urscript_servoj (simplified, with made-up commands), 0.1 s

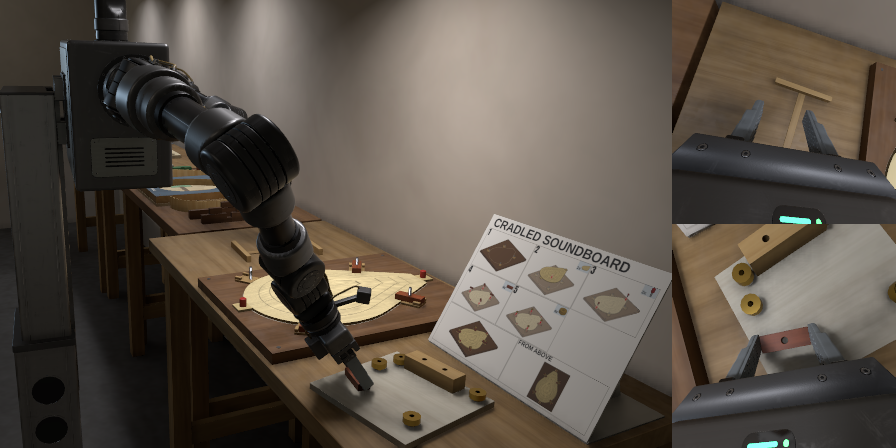R joints 64 78 -123 115 1 -37 -82, 397 -479 31, 54 -3 -84, -6 -100 -1, 65. L joints 82 64 -106 119 -46 -45 -42, 532 401 154, 60 8 -80, 13 -99 0, 56. Torso joints 919. Base. Camera -91 -1453 593, 39 88 -26, 92 -40 4
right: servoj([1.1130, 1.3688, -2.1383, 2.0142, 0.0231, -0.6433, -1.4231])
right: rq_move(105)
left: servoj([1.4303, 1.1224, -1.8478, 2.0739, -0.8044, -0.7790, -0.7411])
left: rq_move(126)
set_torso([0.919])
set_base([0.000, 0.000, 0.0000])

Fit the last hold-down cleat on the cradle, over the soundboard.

right: servoj([1.1171, 1.3753, -2.1360, 2.0222, 0.0161, -0.6454, -1.4230])
right: rq_move(128)
set_base([0.000, 0.000, 0.0002])
